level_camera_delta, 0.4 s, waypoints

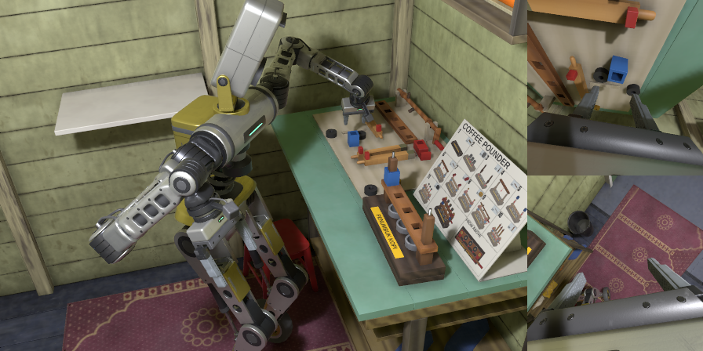R -114 800 857, 37 91 -21, -49 0 -87, 110. L 264 1040 1843, -4 89 46, -100 0 -9, 56. Base. Camera 1162, -4 57 82, 100 7 0

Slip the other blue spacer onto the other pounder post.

R500500500501500501500 L498529514504500500500 B500500500
